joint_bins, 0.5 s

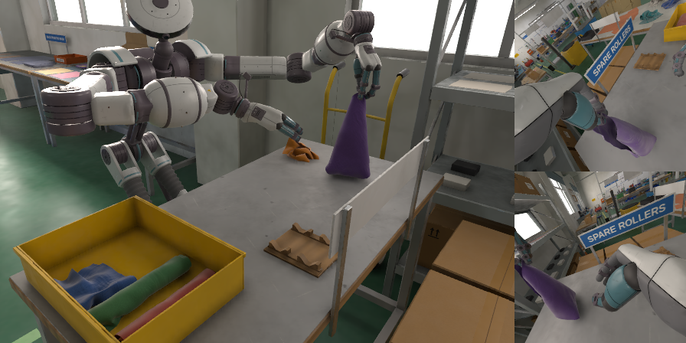R joints 124 47 -94 123 34 -53 138, 749 25 1071, 27 77 -58, 94 -34 0, 30, tips 21 33 153, 30 83 155, 6 84 155. L joints 117 44 -56 80 82 -83 -2, 875 266 1170, -1 0 -100, -83 56 0, 0, tips 20 -50 154, 32 -63 155, 5 -63 154. Torso joints 384. Base. Camera 1386 -961 1465, -56 71 -42, 78 62 1

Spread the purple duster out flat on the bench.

128 128 128 128 128 128 128 64 128 128 128 128 128 128 128 128 128 146 116 125 136 106 111 182 0 128 128 128 128 128 128 128 128 128 128 128 128 128
